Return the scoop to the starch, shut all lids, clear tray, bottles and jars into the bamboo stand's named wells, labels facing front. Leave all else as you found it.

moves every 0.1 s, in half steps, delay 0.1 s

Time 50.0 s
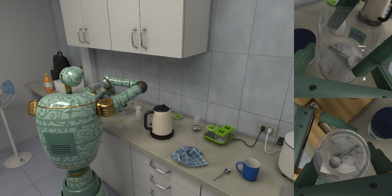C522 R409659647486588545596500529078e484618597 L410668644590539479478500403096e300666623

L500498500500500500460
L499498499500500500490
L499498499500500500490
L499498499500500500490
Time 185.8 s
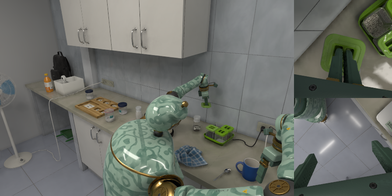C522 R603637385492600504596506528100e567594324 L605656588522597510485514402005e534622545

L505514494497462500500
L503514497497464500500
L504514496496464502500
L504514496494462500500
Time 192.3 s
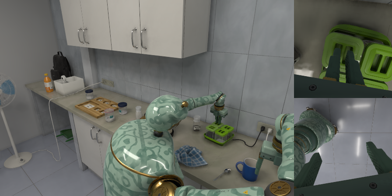C522 R603637384492600504580509440076e567594324 L622680566510598517564506424011e548634537

R500500500492600503494 L490442443496510499500
R497500500492598503500 L486458420493514496500e470498524
R497500500492598503494 L485470403491518495500
R499500499492600503500 L483476393493520493500
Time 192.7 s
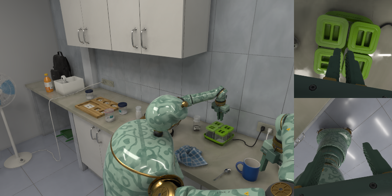C522 R603637385492600504510505401064e568596323 L620669550515598512556501417011e542631541

R499498499492600503495 L481478392491520495500
R499500499492598503500e500500500 L481478392491520495500
R500500500492598503495 L483478393491520495504
R500500500492598503500 L484478392491520495500
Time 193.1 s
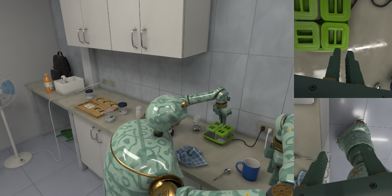C522 R603637384492600504441498419054e568596323 L616664528520598504544495410015e539631543

R499500501492600503495 L483478391490520496508
R497500500492598503500 L483478391490520496500
R497498500492600503495 L481478392491520495507
R499500499492600503500 L481478392491520495500
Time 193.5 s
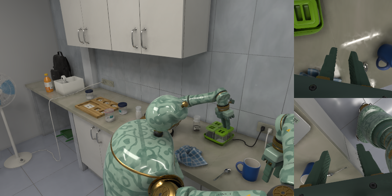C522 R603637385492600504402493479044e569597323 L613660505524597495530488405030e542631541

R500500500492594503500 L483478391491520495508
R500500500495558503500 L483476391491520495500
R500500500499520501500 L483478393491520495506
L481478395491520495500e538508464
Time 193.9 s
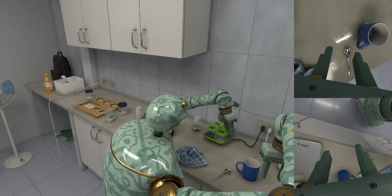C522 R603637385492600504403491524044e570598323 L610655482526596486516482403044e548631536

L480478393491520495500e542510459
R499498499500500500500 L481476392491520495500
L483476393491518495500
L481476395491518495500
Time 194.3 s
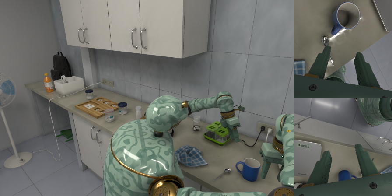C522 R603637384492600504403491524044e569598323 L606650460527593477501476403044e557632526

R497500500 L480476393491520495500
L480476393491520495500
L481478395491520495500
L481478395491520495500
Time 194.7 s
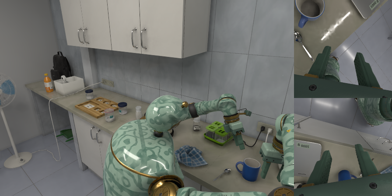C522 R603637384492600504403491524044e569598323 L602645437527591468486471405044e565630513

L482478403491518495500
L487486437494510495500
L494494476497504497500
hold
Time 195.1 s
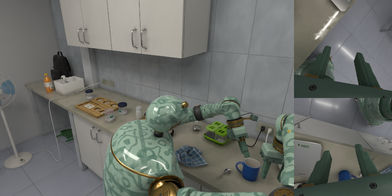C522 R603637384492600504403491523044e569598323 L599643423526589463478468408044e569629504

hold
hold
hold
hold
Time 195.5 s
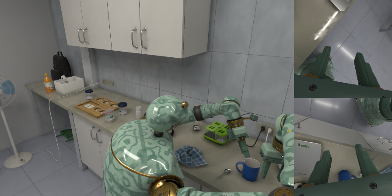C522 R603637384492600504403491523044e570598323 L600643423526589462477467408044e569630504

hold
R499500499
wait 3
B500500502
B501500508
